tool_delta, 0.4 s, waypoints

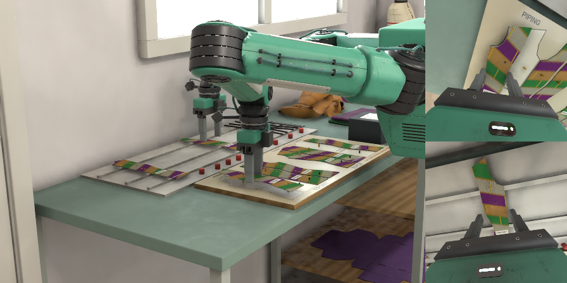R -18 490 1953, 0 100 0, 60 0 80, 63. L 89 490 1537, -1 100 0, 41 1 91, 48. Base. Camera 532, -1 25 97, 100 2 0

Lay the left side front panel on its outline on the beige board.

R500500516500500498500 L500500514500499500495 B500500500
